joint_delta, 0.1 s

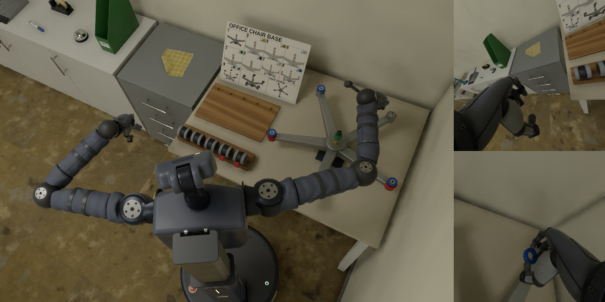R joints 84 82 -84 71 -118 63 -131, 508 -703 914, 0 1 -100, 60 -80 0, 18, tips 17 24 106, 17 69 108, 6 45 63, -10 43 56, -22 42 51. L joints 110 80 -96 129 74 -73 49, 460 309 992, 0 0 -100, -100 4 0, 28, tips 16 -17 107, 16 -77 107, 6 -43 74, -10 -40 66, -21 -39 60. Torso joints 616. Base. Camera -367 -190 2300, 47 7 -88, -5 -99 -11

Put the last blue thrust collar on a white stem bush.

R532472472363517484455484t500506498i502490495m500500500r500500500l500500500 L501499501499501499500501t499501500i500500500m500500499r500500500l500500500 T499 B500500500
